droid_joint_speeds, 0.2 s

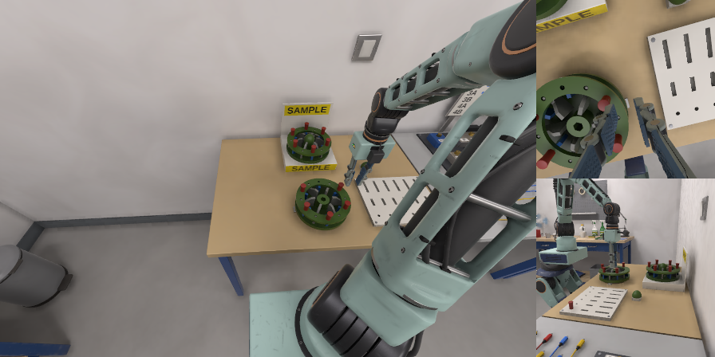R joints 49 24 29 113 -16 47 -11, 428 -188 928, 0 -1 -100, 0 -100 1, 28. Torso joints 330. Base. Camera -3 131 1462, 65 -4 -76, -6 -100 0

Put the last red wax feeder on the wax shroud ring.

[0.40, 0.11, -0.13, -0.23, 0.03, 0.10, -0.59, 0.80, 0.000, 0.000, 0.000, 0.00]
